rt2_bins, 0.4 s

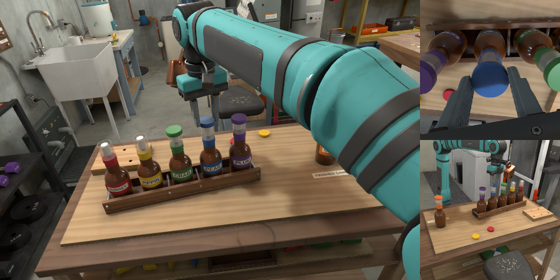R 537 329 225, 0 0 -100, -55 83 0, 41. Camera -32 201 553, 81 18 -56, 15 -98 -8

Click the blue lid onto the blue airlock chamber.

0 128 128 125 128 128 69 253
